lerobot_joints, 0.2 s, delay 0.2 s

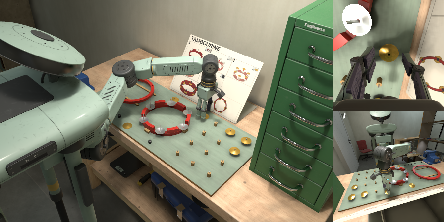R joints -34 103 83 84 77 98 33, 783 -94 45, 0 0 -100, 100 9 0, 54. Torso joints 591. Base. Camera -160 -754 929, 57 55 -62, 70 -71 1
{"j1.pos": -33.8, "j2.pos": 103.2, "j3.pos": 83.5, "j4.pos": 84.1, "j5.pos": 77.5, "j6.pos": 97.5, "j7.pos": 33.0, "grip.pos": 45, "t1.pos": 590.6, "forward.pos": 0.0, "left.pos": 0.0, "turn_left.pos": 0.0}

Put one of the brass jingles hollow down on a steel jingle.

{"j1.pos": -33.7, "j2.pos": 102.2, "j3.pos": 82.7, "j4.pos": 84.1, "j5.pos": 78.5, "j6.pos": 98.1, "j7.pos": 50.4, "grip.pos": 45, "t1.pos": 590.6, "forward.pos": 0.0, "left.pos": 0.0, "turn_left.pos": 0.0}
